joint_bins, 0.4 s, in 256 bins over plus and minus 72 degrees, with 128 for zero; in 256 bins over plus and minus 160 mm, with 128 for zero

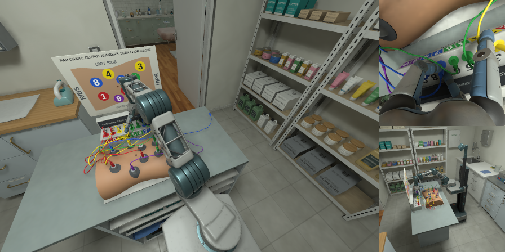R joints -18 2 38 67 7 72 -15, 693 166 986, 6 -2 -100, 91 40 5, 5, tips 0 -12 156, 109 0 150, 0 13 157, -97 0 156. Torso joints 591. Base. Camera 15 132 1565, 65 -27 -71, -38 -93 0

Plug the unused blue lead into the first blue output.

128 128 128 129 128 128 128 0 128 133 124 128 128 128 128 121 121 128 128 128 128 128 128 128
